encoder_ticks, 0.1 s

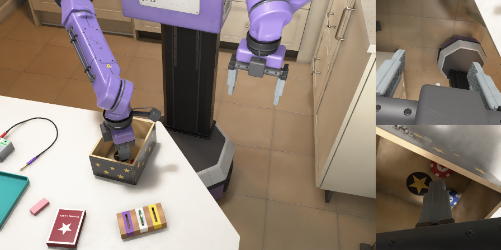R joints 98 -9 54 45 99 85 -107, 592 37 46, 0 0 -100, 79 62 0, 0. L joints 151 55 36 101 -28 -104 62, 484 333 252, 0 0 -100, 0 -100 0, 94. Torso joints 689. Camera 1180 387 828, -67 -20 -71, -30 95 2
3167,1946,2666,2565,3174,3011,836,0,3761,2678,2463,3198,1732,862,2755,94,689

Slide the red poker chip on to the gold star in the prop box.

3165,1947,2666,2568,3172,3002,842,0,3760,2678,2463,3198,1732,862,2754,94,689
